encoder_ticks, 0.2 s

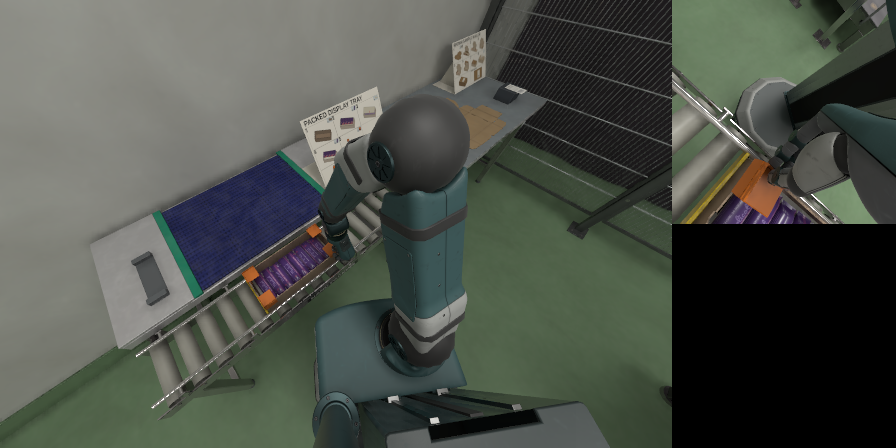R joints -23 19 136 35 167, 364 120 915, 35 29 -89, -74 -50 -46, 0, tips 13 39 124, 21 52 126, 4 53 126. Torso joints 668. Base. Head -7 56. Camera 10 164 1607, 56 -7 -83, -12 -99 0
1789,2270,3592,2445,3953,0,13,39,124,21,52,126,4,53,126,668,0,0,2048,1969,2684

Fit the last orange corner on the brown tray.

1789,2278,3591,2436,3952,0,15,50,120,20,44,123,4,51,125,668,0,0,2048,1969,2684
